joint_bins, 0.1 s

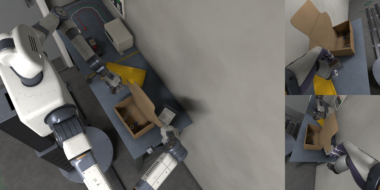R joints -10 74 7 109 102 -67 -53, 420 -383 1074, 0 0 -100, 46 89 0, 24, tips 15 27 124, 21 66 125, 5 66 125, -12 67 122, -27 69 109. L joints 56 46 -100 122 28 -44 39, 371 57 928, -1 0 -100, -55 83 0, 33, tips 16 -22 124, 21 -68 125, 4 -72 126, -13 -67 122, -28 -66 109. Torso joints 860. Base. Camera 147 -582 2230, 24 36 -90, 84 -54 2

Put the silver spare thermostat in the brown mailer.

128 128 128 128 128 128 128 64 128 128 128 128 128 128 128 128 128 128 128 128 128 128 128 127 114 129 125 126 120 132 48 128 128 128 128 128 128 128 128 128 128 128 128 128 128 128 129 128 128 128
